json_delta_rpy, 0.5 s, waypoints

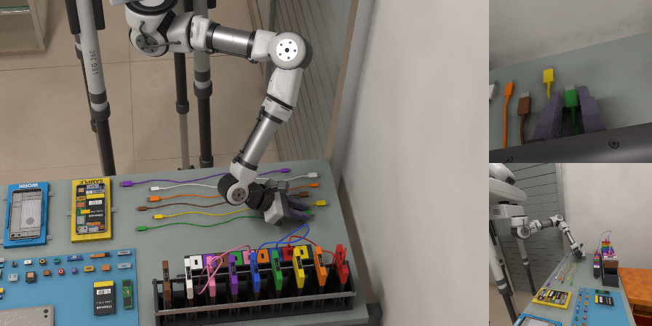R 666 273 15, 16 83 -54, 98 -20 0, 23. Base. Camera 1721 -283 1624, -60 22 -77, 31 95 3

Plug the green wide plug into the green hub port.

{"arm": {"position": {"x": -0.2, "y": -0.4, "z": -2.4}, "rotation": {"roll": -0.4, "pitch": 0.2, "yaw": 0.4}, "grip": 0.00}, "base": {"forward": -0.1, "left": -0.2, "turn_left": 0.0}}
